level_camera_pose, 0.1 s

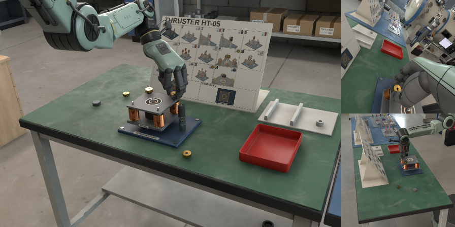R -15 454 987, 1 100 1, 61 0 -80, 15, tips 20 39 148, 31 71 150, 8 74 150, -14 52 67. Base. Camera 565, -2 47 88, 100 5 0
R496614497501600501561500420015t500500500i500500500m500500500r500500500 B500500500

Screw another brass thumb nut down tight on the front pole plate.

R496613497500600500539500408000t501517495i498489496m499490496
